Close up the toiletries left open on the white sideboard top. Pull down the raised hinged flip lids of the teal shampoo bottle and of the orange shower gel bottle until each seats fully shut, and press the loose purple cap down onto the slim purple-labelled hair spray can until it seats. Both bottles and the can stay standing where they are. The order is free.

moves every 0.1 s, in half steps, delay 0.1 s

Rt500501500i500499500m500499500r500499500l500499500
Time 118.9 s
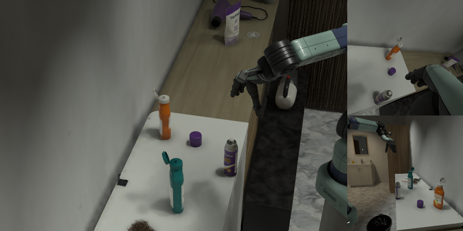C537 R549747596500600500448500585096t515488623i521606624m504606625r487607622l472604602e645706627

R494512511500498500500t500512501i500488501m500488500r500488500l500491505
R487530527500492500500t500511501i500487501l500492504
R475554551500486500500t500508501i500494501m500488500r500489500
R467574569500480500500t500505500i500496500m500495500l501496502
R458588582500478500500t500505501m500499500r500497500l500499501
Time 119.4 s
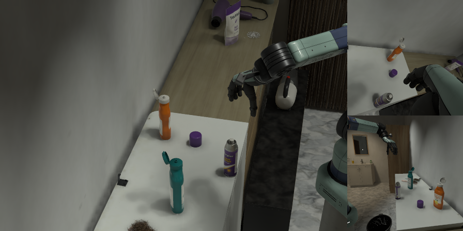C537 R546755603500600500442500581080t515499624i521595626m504593625r488593622l473594608e647706629

R456594586500476500500t500514501i500492500m500499500
R454596588500476500500t500504500i500499500m500498500
R454596588500476500500t500512500i500496501m500495500
R454596588498476501500t500494499i500502500m500499500
R454596588500476503500
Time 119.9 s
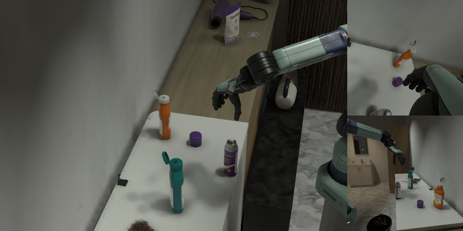C537 R536776622501600500428501569063t515511625i521588626m504589625r488592622l473592608e648706630

R456596589500476503500
R454596588501476502500
R453596589500476500500
R453594589500476500500
R453592592500476503500
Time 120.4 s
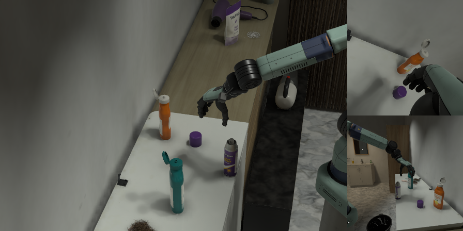C537 R526797642501600500416501555073t515503624i521591626m504591625r488592622l473592608e638707628

R453590595500476503500
R453588595500476503500
R451584593500478500500
R456574584501480502500
R464560568501484502500
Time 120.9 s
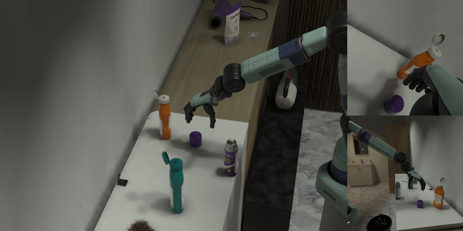C537 R516816662501600500408501539073t515503624i521591626m504591625r488592622l473592608e619711635

R477538547500490503500
R489520523
R495506507500498500500
hold
hold
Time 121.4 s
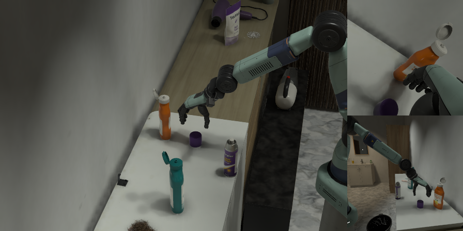C537 R513821668500600500406500534073t515503624i521591626m504591625r488592622l473592608e614713640

R500502500t500502500m500499500r500499500l500498501
R503520497t500505500i500497500m500495500r500495500l500494501
R503544495t500505500
R503566495t500505500i500496500m500495500r500495500l500496500
R500572497t500505500i500496500m500495500r500495500l500496500
R502566499t500505500m500495500r500495500l500496500
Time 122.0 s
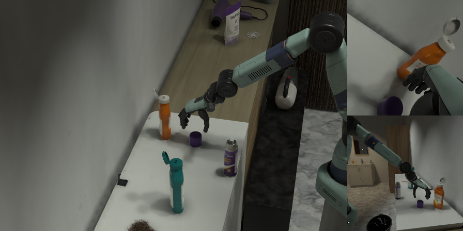C537 R513829667500600500406500534063t515508624i521587626m504586625r488587622l473585609e609716640

R500552500t500505500i500496500m500495500r500495500l500496500
R500530500t500504500i500496500m500495500r500495500l500496500
Rt500504500i500496500m500495500r500495500l500496500
Rt500504500i500496500m500495500r500495500l500496500
Rt500504500i500495500m500495500r500495500l500496500
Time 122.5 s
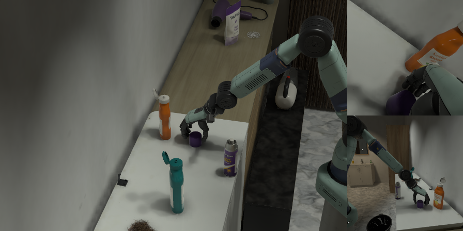C537 R513837667500600500406500534050t515515624i521581626m504578625r488579622l473578609e605718641

Rt500504500i500495500m500495500r500495500l500496500
Rt500499500i500495500m500499500r500495500l500496500
Ri500494500r500495500l500496500
Ri500494500r500495500l500496500
Ri500494500r500495500l500495500
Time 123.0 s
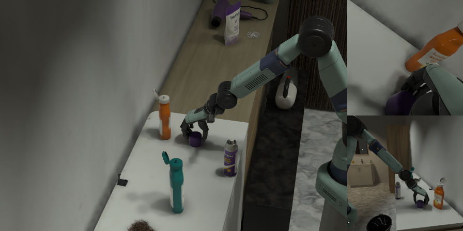C537 R513837667500600500406500534045t515515624i521574626m504575626r488571622l473572609e605718641

Rt500507499i500496499m500498499r500497500l500498500
Rt501524495i500489497m500494498
Rt503539489i499482495m500490497
Rt504542486i499478493m500488497
Rt504541485i499475492m500486496r500499500l500499500
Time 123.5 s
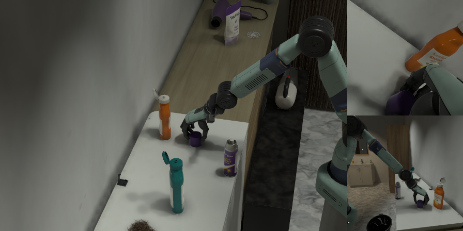C537 R513837667500600500406500534039t515520624i521572626m504574625r488568622l473570609e605718641

R502498499t504539486i499474492m501485496r500498500l500498500
R505476496500496500500
R508450491500490500500
R522422473500484500500
R534408451500480500500
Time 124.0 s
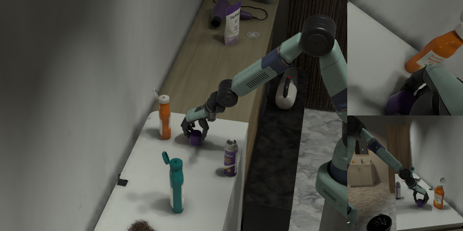C537 R514832666500600500405500531038t515520624i520572626m504574625r488566622l472568609e611715642

R548398434500478500500
R552396428500478500500
R556396427499476498500
R555398426499476498500
R556402424499476498500
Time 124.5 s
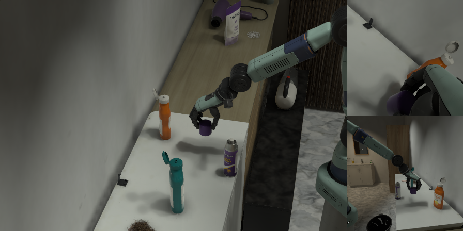C537 R525810652500600501401500515038t515520624i520572626m504574625r488566622l472568609e635707638

R558408417499476498500
R564424412497476500500
R567444407499476498500
R561472418500480500500
R548494434500486500500
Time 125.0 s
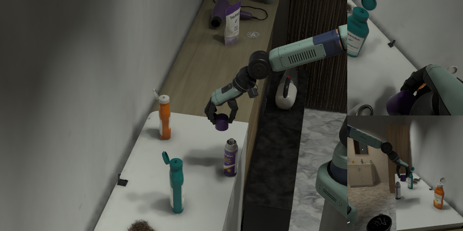C537 R538793633500600500400500497038t515520624i520572626m504574625r488566622l472568609e656706628

R530504461499492498500
R513504481499496498500
hold
hold
R500500500
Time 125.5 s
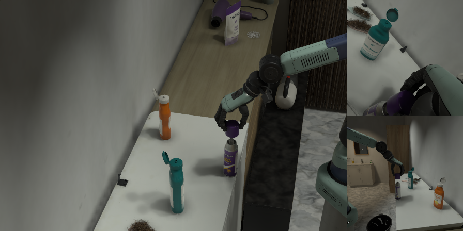C537 R543793626500600500400500491038t515520624i520572626m504574625r488566622l472568609e659706627

R500502500
R502518499
R500538497
R500554497
R499554498
R500548500
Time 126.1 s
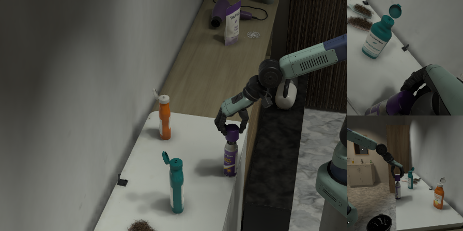C537 R543799625500600500400500491038t515520624i520572626m504574625r488566622l472568609e656706629

R500538500
R500534500
R500532500
R500530500
R503532500t503540485r500494498
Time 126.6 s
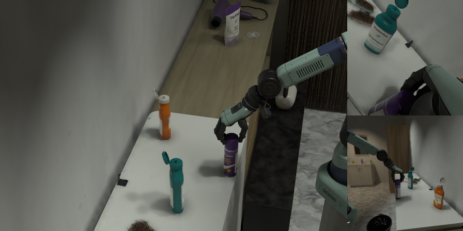C537 R543807625500600500400500491039t515519624i520572626m504574625r488566622l472568609e652706630

R503534500t504541484i500475492m500487496
hold
Rt504543484r500498500
hold
hold
R504522502t502525494i499487497m501493499r500499500
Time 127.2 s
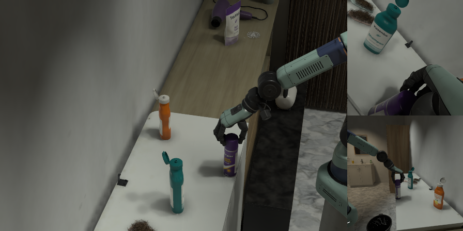C537 R543808625499600500400499492039t516518624i521570625m503572624r487563621l472568609e651706630

R504518502t500502500i500499500m500499500r500500499
R504512502t500498500i500502500m500502500r500502500l500502500
R503504500t500496500i500504500m500504500r500504500l500505500
R503478500t500492499i500509500m500509500r500511501l500514500
R499450498t500480499i500523499m500522500r500526501l500522499
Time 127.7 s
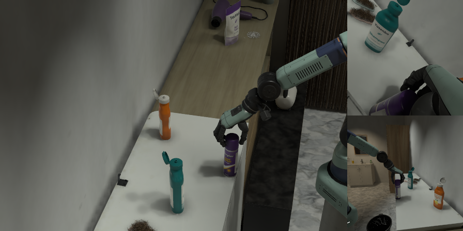C537 R543808625500600500400500491048t516513624i521575625m503577624r487568621l472573610e651706630

R487422488500500506500t499480500i500522500m500524501r501525501l499523497
R469408474498498510500t499486501i499517500m501515501r501518501l501515496
R449408457498496515500t499496500r500513499l500509496
R436418445497496518500
R424432434497496521500t500501500
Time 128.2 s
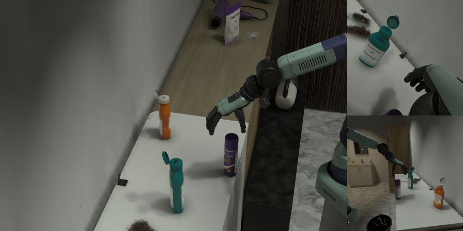C537 R535790619492600499401492490089t515495624i521599625m504598626r487597622l473595607e655706629

R417444429497496521500
R411460426497494521500
R409470423496494522500
R409484420496494522500
R409492420496496522500
